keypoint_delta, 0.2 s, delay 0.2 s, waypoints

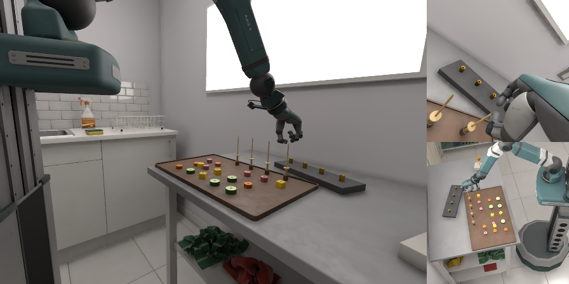R 269 116 694, 10 99 4, 93 -11 34, 6, tips 17 32 106, 18 62 108, 6 44 74. Base. Camera 257, 0 16 99, 100 -2 0

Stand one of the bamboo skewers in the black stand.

R500545501505499501497500497t500505500i500495500m500500500 B500500500
